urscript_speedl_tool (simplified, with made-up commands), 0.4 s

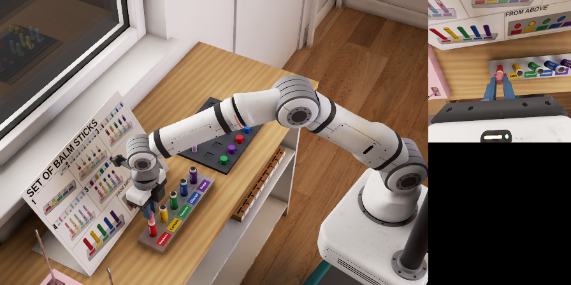R -168 1227 936, 1 100 0, 49 0 87, 14. Camera 2148, 0 72 70, 100 0 0

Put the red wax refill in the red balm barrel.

speedl(in_tool([0.001, 0.002, 0.061, 0.00, 0.00, 0.00]), a=5)
rq_move(234)
